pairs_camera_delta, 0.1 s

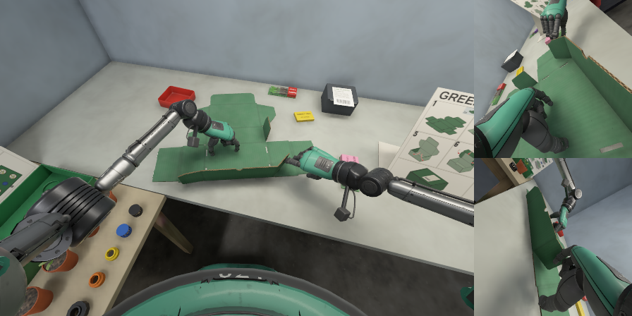R 199 33 624, -10 11 99, -85 -53 -3, 47, tips 15 4 124, 15 89 125, 6 43 75, -10 40 66, -22 39 60. L -45 -25 697, 0 58 82, -98 15 -10, 49, tips 17 -3 124, 15 -90 125, 6 -44 74, -10 -40 66, -22 -39 59. Base. Head 1 51. Camera 569, 0 -58 -81

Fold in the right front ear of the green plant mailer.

R: position x=-2 y=-1 z=+1 rotation rx=-0.5 ry=+0.0 rz=+0.3 grip=+1 thumb thumb_x=+0 thumb_y=+0 thumb_z=+0 index index_x=-1 index_y=+3 index_z=+0 middle middle_x=+0 middle_y=+0 middle_z=-1 ring ring_x=+0 ring_y=+0 ring_z=+0 little little_x=+0 little_y=+0 little_z=-1 | L: position x=-6 y=+10 z=+11 rotation rx=-0.5 ry=-0.2 rz=+0.4 grip=-15 thumb thumb_x=-1 thumb_y=-1 thumb_z=+0 index index_x=+1 index_y=+8 index_z=+1 middle middle_x=+0 middle_y=+0 middle_z=-1 ring ring_x=+0 ring_y=+0 ring_z=+0 little little_x=+0 little_y=+0 little_z=+0
